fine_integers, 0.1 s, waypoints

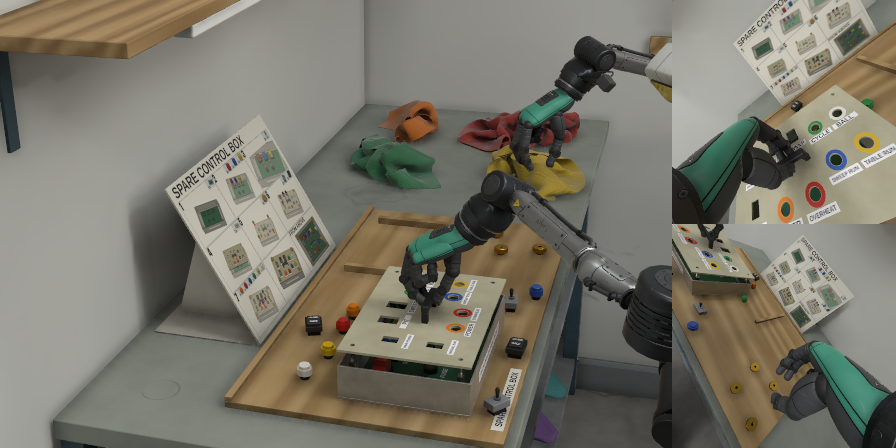R 422 -237 186, -1 0 -100, 88 48 -1, 26, tips 15 26 124, 24 68 125, 6 67 125, -10 40 66, -21 39 60. L 513 262 128, 6 -2 -100, -100 -2 -6, 7, tips 16 -36 124, 24 -57 126, 7 -58 125, -10 -43 56, -22 -42 51. Base. Camera 162 1782 898, 29 -88 -38, -95 -31 -2
42155,-23703,18578,-16026,-26952,60,2632,1492,2619,12413,2416,6781,12549,620,6719,12495,-969,4029,6571,-2143,3898,5969,51347,26181,12824,-22140,21792,-876,672,1589,-3557,12439,2406,-5708,12575,669,-5751,12536,-982,-4261,5567,-2213,-4238,5097,0,0,0

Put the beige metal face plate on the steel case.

42193,-23744,18543,-16227,-26865,43,2581,1512,2698,12365,2536,6792,12548,622,6714,12497,-973,4038,6538,-2124,3891,5966,51347,26181,12424,-22115,21659,-842,0,1894,-5551,11722,2182,-4525,12167,576,-4764,12041,-989,-4279,5538,-2151,-4151,5172,4,-6,-4
